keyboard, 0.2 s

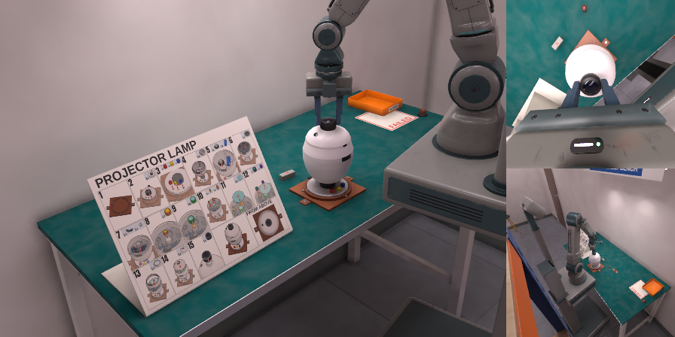R 163 577 1294, 0 100 -1, 100 0 -7, 39. Base. Camera 790, -2 48 88, 100 5 0

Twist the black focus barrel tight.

> e12 x7
